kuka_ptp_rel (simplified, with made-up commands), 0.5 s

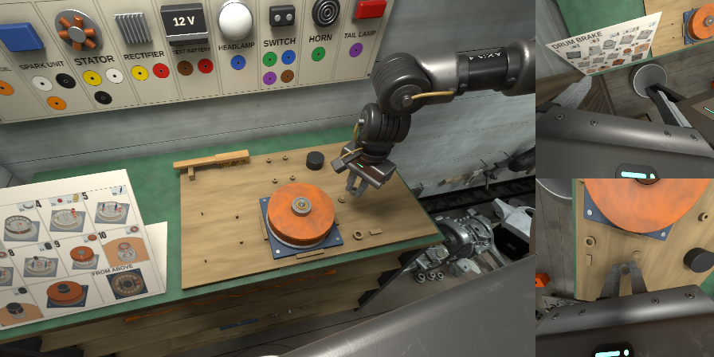R joints 103 53 -115 122 -73 -2 -136, 431 -354 113, 1 0 -100, 92 38 1, 18. L joints 0 138 35 119 -66 54 121, 372 342 496, 16 -15 -97, -55 -84 4, 110. Torso joints 740. Base. Head -18 50. Camera 123 -24 631, 61 -20 -77, -31 -95 0

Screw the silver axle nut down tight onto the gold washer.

R: PTP_REL {A1 5.41, A2 -16.55, A3 -0.24, A4 2.41, A5 3.20, A6 5.47, A7 -12.82}
R: GRIP(0.0)
L: PTP_REL {A1 0.02, A2 0.14, A3 0.05, A4 -0.13, A5 -0.03, A6 0.14, A7 -0.03}
SET_torso({t1 -0.9})
